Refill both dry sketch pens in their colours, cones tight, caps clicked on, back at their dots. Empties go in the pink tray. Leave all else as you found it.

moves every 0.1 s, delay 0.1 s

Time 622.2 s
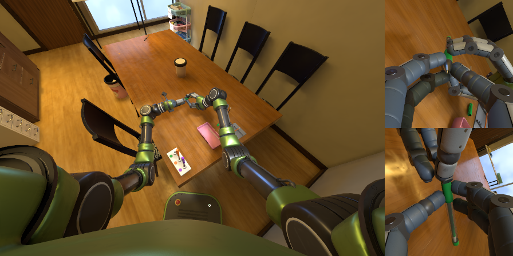C557 R491655410425528560505412547005t500488645i512510646m488510646e547636300 L484653403567535565564428472000t500509645i512488647m488495645e443650285

L499501500530515529500t500497499i500505499m500500501
L498501500539519538500t500499500i500504499m500499501
L498501501544522543500
L498500501546523545500
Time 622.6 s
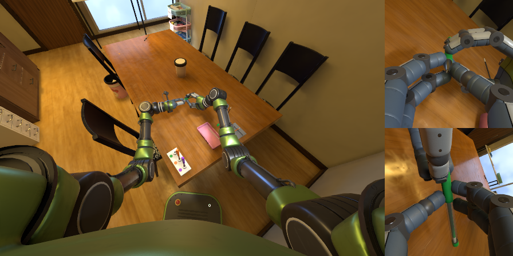C557 R491655410425528560505412547005t500488645i512510646m488510646e547636300 L484653403567535566574459446000t500509645i512488647m488496646e442648290

L498499501546524545500
L498498502546524546500
L499498502546524546500
L499497502547524546500
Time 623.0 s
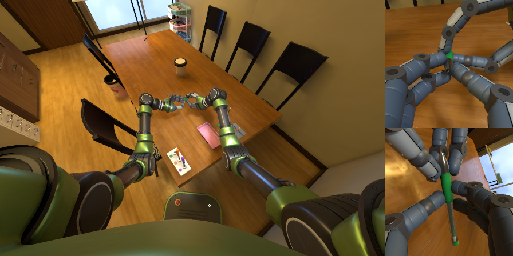C557 R491655409425528560505412547005t500488645i512510646m488510646e547636299 L483653404566534567559532426000t500509645i512488647m488496646e443646295

L499497501547524546500t500497499i500505499
L499497501547523546500t500496498i500505498m500500499
L500496501547523546500i500506498m500501499
L501496500547523546500t500495498
